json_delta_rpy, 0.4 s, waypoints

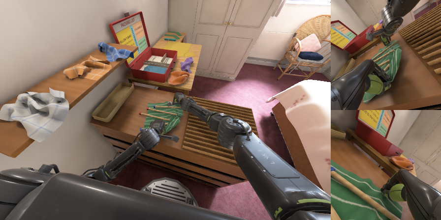R 688 68 706, 29 24 -93, 90 27 35, 0, tips 13 44 125, 21 50 125, 4 50 125, -13 47 121, -28 49 109. L 403 101 734, 14 -6 -99, -99 -9 -14, 0, tips 15 -38 125, 21 -52 126, 4 -50 126, -12 -47 122, -28 -49 109. Base. Head 12 50. Camera 97 17 1316, 63 13 -77, 21 -98 0

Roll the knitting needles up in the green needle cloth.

{"right": {"position": {"x": 0.2, "y": -1.3, "z": -2.3}, "rotation": {"roll": -0.1, "pitch": 0.1, "yaw": -0.1}, "thumb": {"thumb_x": 3.1, "thumb_y": 12.5, "thumb_z": -4.2}, "index": {"index_x": -1.1, "index_y": -8.7, "index_z": -3.4}, "middle": {"middle_x": 0.6, "middle_y": -3.7, "middle_z": -1.9}, "ring": {"ring_x": 0.0, "ring_y": -0.1, "ring_z": 0.0}, "little": {"little_x": 0.1, "little_y": 0.0, "little_z": 0.0}}, "left": {"position": {"x": -5.0, "y": -0.7, "z": -2.0}, "rotation": {"roll": 0.1, "pitch": -0.4, "yaw": -0.5}, "thumb": {"thumb_x": 2.0, "thumb_y": -15.4, "thumb_z": -5.8}, "index": {"index_x": -1.0, "index_y": 9.5, "index_z": -3.9}, "middle": {"middle_x": -0.2, "middle_y": 4.8, "middle_z": -2.7}, "ring": {"ring_x": 0.0, "ring_y": 0.1, "ring_z": 0.0}, "little": {"little_x": 0.1, "little_y": 0.0, "little_z": 0.0}}, "base": {"forward": 0.1, "left": 0.0, "turn_left": 0.0}, "head": {"pan": -0.1, "tilt": 0.0}}
